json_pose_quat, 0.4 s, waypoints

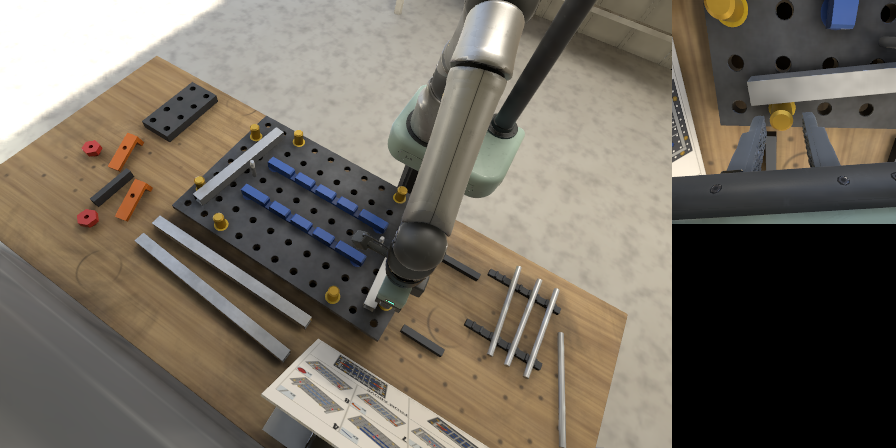R 546 113 94, -1 0 -100, -100 -10 1, 34. Base. Camera 838 110 807, -45 -21 -87, -52 85 7
{"arm": {"position": [0.546, 0.113, 0.094], "rotation": [0.003, 0.741, -0.672, -0.002], "gripper": 0.034}, "base": [0.000, 0.000, 0.000]}

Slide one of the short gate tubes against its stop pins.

{"arm": {"position": [0.530, 0.107, 0.114], "rotation": [0.018, 0.868, -0.496, -0.022]}}
